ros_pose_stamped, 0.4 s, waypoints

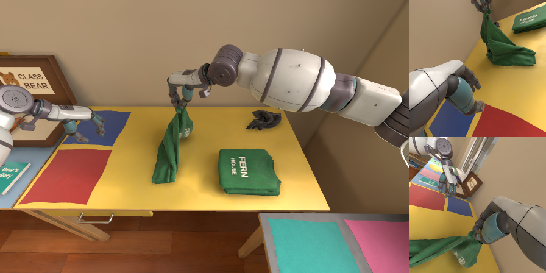R 733 102 1025, 15 25 -96, 49 82 29, 0, tips 19 48 154, 29 65 155, 6 65 154. L 672 461 908, 0 0 -100, -70 71 0, 36, tips 22 -30 153, 30 -86 155, 6 -86 154. Base. Head 0 48. Camera 203 0 1424, 67 0 -74, 0 -100 0
right_pose: {position: {x: 0.7331, y: 0.1015, z: 1.0246}, orientation: {x: 0.265, y: 0.953, z: 0.139, w: 0.038}}
right_gripper: {position: 0.0000}
right_thumb: {thumb_x: 0.0192, thumb_y: 0.0478, thumb_z: 0.1537}
right_index: {index_x: 0.0289, index_y: 0.0648, index_z: 0.1553}
right_middle: {middle_x: 0.0058, middle_y: 0.0651, middle_z: 0.1543}
left_pose: {position: {x: 0.6720, y: 0.4607, z: 0.9081}, orientation: {x: -0.381, y: 0.924, z: 0.000, w: 0.000}}
left_gripper: {position: 0.0360}
left_thumb: {thumb_x: 0.0217, thumb_y: -0.0299, thumb_z: 0.1532}
left_index: {index_x: 0.0298, index_y: -0.0864, index_z: 0.1548}
left_middle: {middle_x: 0.0060, middle_y: -0.0861, middle_z: 0.1540}
base: {forward: 0.0000, left: 0.0000, turn_left: 0.000}
head: {pan: 0.002, tilt: 0.837}

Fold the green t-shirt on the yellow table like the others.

right_pose: {position: {x: 0.7312, y: 0.1164, z: 1.1090}, orientation: {x: 0.224, y: 0.952, z: 0.205, w: 0.048}}
right_thumb: {thumb_x: 0.0261, thumb_y: 0.0840, thumb_z: 0.1371}
right_index: {index_x: 0.0288, index_y: 0.0397, index_z: 0.1433}
right_middle: {middle_x: 0.0067, middle_y: 0.0540, middle_z: 0.1488}
left_pose: {position: {x: 0.6725, y: 0.4609, z: 0.9080}, orientation: {x: -0.375, y: 0.927, z: -0.001, w: 0.002}}
left_thumb: {thumb_x: 0.0216, thumb_y: -0.0297, thumb_z: 0.1528}
left_index: {index_x: 0.0299, index_y: -0.0862, index_z: 0.1544}
left_middle: {middle_x: 0.0060, middle_y: -0.0859, middle_z: 0.1540}
base: {forward: 0.0000, left: 0.0009, turn_left: 0.000}
head: {pan: 0.004, tilt: 0.837}
